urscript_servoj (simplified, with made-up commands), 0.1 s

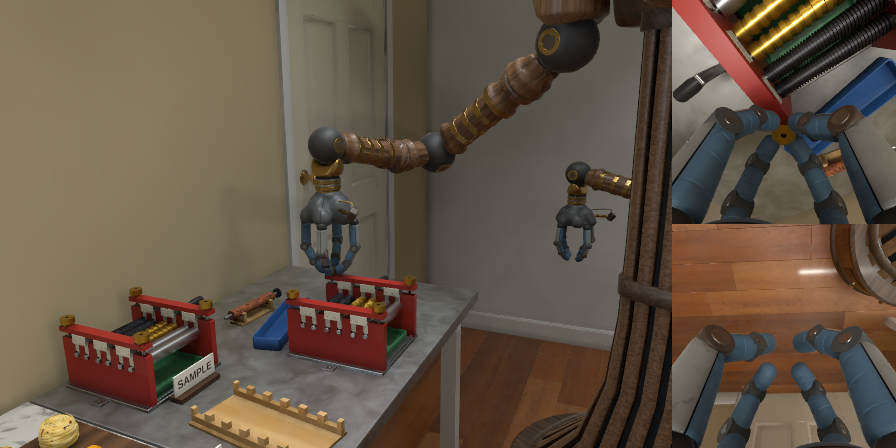R joints -50 -24 51 117 18 -101 -66, 421 -357 725, 0 -1 -100, 32 95 -1, 31, tips 0 -25 178, 26 0 179, 0 26 178, -26 0 179. L joints -2 55 91 111 -56 -102 -156, 376 672 907, 0 0 -100, -64 77 -1, 20, tips 0 20 178, 20 1 179, 0 -20 179, -20 -1 178. Torso joints 413. Base. Camera -685 1362 1309, 81 -54 -23, -56 -83 -3
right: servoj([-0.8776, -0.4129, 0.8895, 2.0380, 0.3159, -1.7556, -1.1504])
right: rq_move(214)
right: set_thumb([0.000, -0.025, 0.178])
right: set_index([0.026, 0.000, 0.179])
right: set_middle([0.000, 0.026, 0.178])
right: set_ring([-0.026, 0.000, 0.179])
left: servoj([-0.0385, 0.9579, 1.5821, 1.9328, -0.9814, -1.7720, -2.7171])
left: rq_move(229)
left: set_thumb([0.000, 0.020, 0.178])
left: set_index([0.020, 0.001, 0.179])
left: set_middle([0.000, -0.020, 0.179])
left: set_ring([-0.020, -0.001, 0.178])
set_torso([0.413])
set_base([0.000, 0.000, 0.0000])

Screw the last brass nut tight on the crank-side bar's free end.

right: servoj([-0.8776, -0.4130, 0.8891, 2.0363, 0.3158, -1.7539, -1.1505])
right: set_thumb([0.000, -0.026, 0.178])
right: set_index([0.027, 0.000, 0.179])
right: set_middle([0.000, 0.025, 0.178])
left: servoj([-0.0354, 1.0240, 1.6303, 1.9333, -1.0317, -1.7123, -2.3980])
left: rq_move(227)
left: set_thumb([0.000, 0.021, 0.178])
left: set_index([0.021, 0.001, 0.179])
left: set_middle([0.000, -0.021, 0.179])
left: set_ring([-0.021, 0.000, 0.178])
set_base([0.000, 0.000, -0.0002])
